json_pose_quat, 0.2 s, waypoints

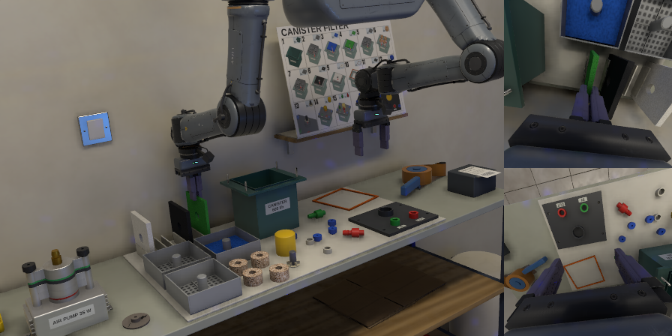R 195 -230 238, 0 0 -100, 0 100 0, 94. L 429 267 155, 0 0 -100, -1 100 0, 8. Base. Camera -977 865 651, 84 -48 -27, -52 -85 -9
{"right": {"position": [0.195, -0.230, 0.238], "rotation": [0.001, 0.000, -1.000, 0.001], "gripper": 0.094}, "left": {"position": [0.429, 0.267, 0.155], "rotation": [0.001, -0.005, 1.000, 0.002], "gripper": 0.008}, "base": [0.000, 0.000, 0.000]}

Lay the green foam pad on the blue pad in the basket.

{"left": {"position": [0.422, 0.266, 0.185], "rotation": [0.026, -0.031, 0.999, -0.003], "gripper": 0.007}}
